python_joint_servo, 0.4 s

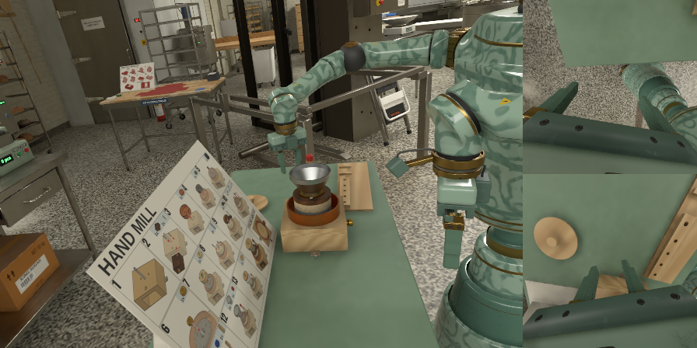R joints 98 30 -111 69 -106 87 -97, 573 -225 131, -1 0 -100, -94 -33 1, 42. L joints 116 79 -110 133 127 -106 64, 335 331 219, 0 0 -100, -39 -92 0, 108. Torso joints 377. Base. Camera 582 825 598, 8 -91 -41, -99 -2 -14
right.servo_j([1.707, 0.515, -1.929, 1.209, -1.853, 1.524, -1.687])
right.gripper.move(0.042)
left.servo_j([2.029, 1.376, -1.928, 2.315, 2.210, -1.854, 1.115])
left.gripper.move(0.108)
torso.move(0.377)
base.move(0.000, 0.000, 0.000)

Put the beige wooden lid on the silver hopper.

right.servo_j([1.693, 0.518, -1.926, 1.213, -1.859, 1.502, -1.672])
